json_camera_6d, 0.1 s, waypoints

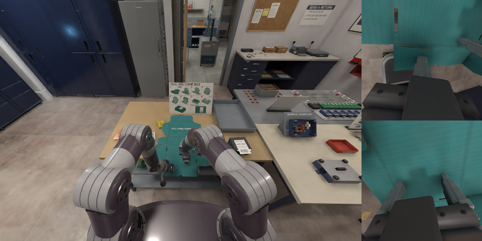R 43 252 855, 7 51 86, 1 -86 51, 81. L -59 333 802, 38 48 79, 93 -18 -33, 0. Base. Camera 1654, 0 -72 -69
{"right": {"position": [0.043, 0.252, 0.855], "rotation": [-0.998, 0.023, 0.062, 0.011, -0.861, 0.509], "gripper": 0.081}, "left": {"position": [-0.059, 0.333, 0.802], "rotation": [0.017, -0.858, 0.513, 0.925, -0.181, -0.334], "gripper": 0.000}, "base": [0.000, 0.000, 0.000]}

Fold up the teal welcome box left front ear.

{"right": {"position": [0.043, 0.257, 0.860], "rotation": [-0.998, 0.027, 0.064, 0.011, -0.851, 0.525], "gripper": 0.080}, "left": {"position": [-0.095, 0.311, 0.768], "rotation": [0.020, -0.856, 0.516, 0.922, -0.184, -0.340], "gripper": 0.000}, "base": [0.000, 0.000, 0.000]}
